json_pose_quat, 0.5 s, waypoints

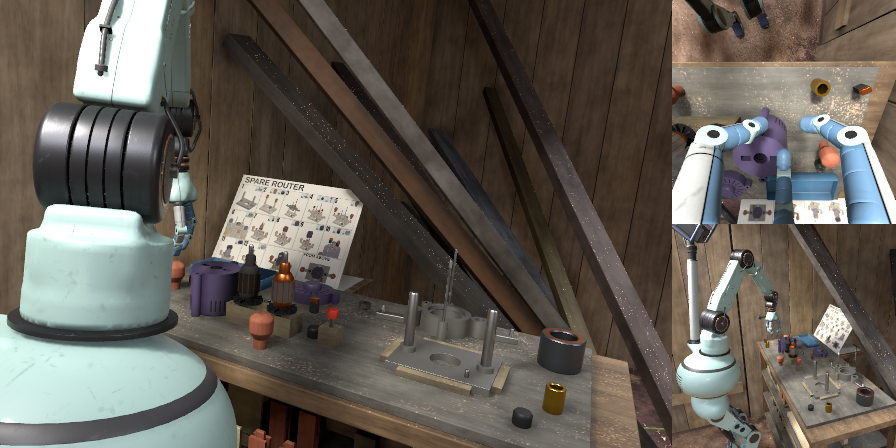R 417 139 163, 0 -1 -100, 74 67 0, 42, tips 0 -29 146, 25 14 147, -25 14 147. Base. Camera -543 -317 422, 97 13 -18, 15 -98 9
{"arm": {"position": [0.417, 0.139, 0.163], "rotation": [0.002, 0.404, 0.915, -0.003], "gripper": 0.042, "thumb": [0.000, -0.029, 0.146], "index": [0.025, 0.014, 0.147], "middle": [-0.025, 0.014, 0.147]}, "base": [0.000, 0.000, 0.000]}

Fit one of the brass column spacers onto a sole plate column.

{"arm": {"position": [0.410, 0.222, 0.086], "rotation": [0.001, 0.403, 0.915, 0.000], "index": [0.025, 0.015, 0.147], "middle": [-0.025, 0.015, 0.147]}}
